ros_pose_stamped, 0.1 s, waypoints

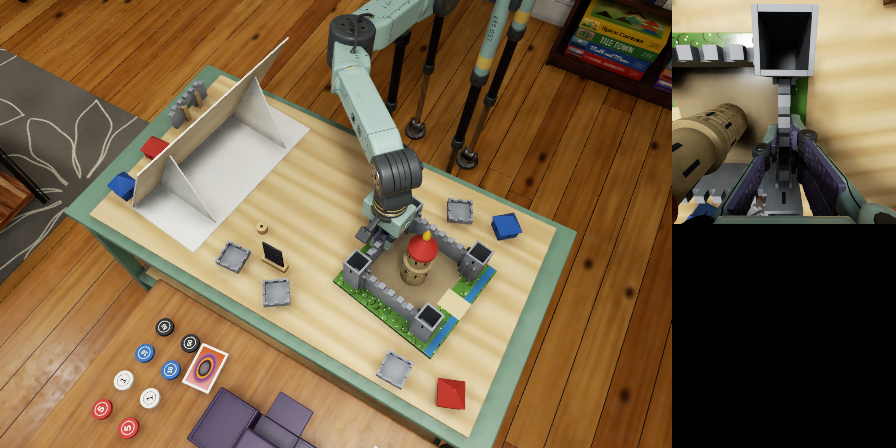R 816 270 75, -1 0 -100, -5 -100 0, 11. Base. Camera 1237 475 985, -38 -29 -88, -61 79 0
pose: {position: {x: 0.8164, y: 0.2696, z: 0.0752}, orientation: {x: 1.000, y: -0.027, z: -0.002, w: 0.001}}
gripper: {position: 0.0112}
base: {forward: 0.0000, left: 0.0000, turn_left: 0.000}

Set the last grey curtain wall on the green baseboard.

pose: {position: {x: 0.8165, y: 0.2696, z: 0.0746}, orientation: {x: 1.000, y: -0.027, z: 0.001, w: 0.005}}
gripper: {position: 0.0254}
base: {forward: 0.0007, left: -0.0004, turn_left: 0.000}
